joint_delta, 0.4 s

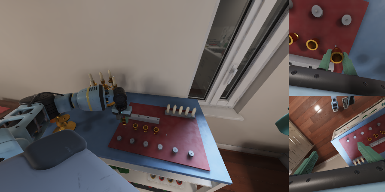R joints 139 34 -67 109 127 -115 88, 335 -147 480, 0 0 -100, 0 100 0, 110. L joints 83 64 -73 106 76 -85 59, 456 367 80, 0 1 -100, -33 94 1, 30. Torso joints 450. Base. Head 30 36. Camera 164 44 589, 70 40 -59, 50 -87 0

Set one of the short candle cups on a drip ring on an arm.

R500500500501500500500500 L521594545542558461547470
